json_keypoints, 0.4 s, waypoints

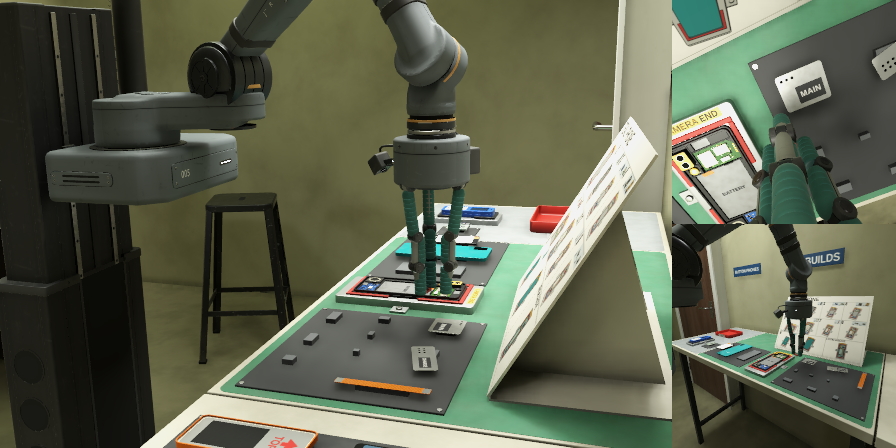R 561 -67 54, 1 0 -100, 35 -94 1, 23. Base. Camera 781 -1026 358, -34 91 -22, 94 34 -3
{"arm": {"points": [559.6, -66.9, 174.4, 553.0, -47.0, 54.2, 568.0, -87.5, 54.5]}, "base": [0.0, 0.0, 0.000]}

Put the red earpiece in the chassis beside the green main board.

{"arm": {"points": [582.3, 15.8, 171.5, 574.0, 33.5, 51.3, 593.8, -2.0, 51.6]}}
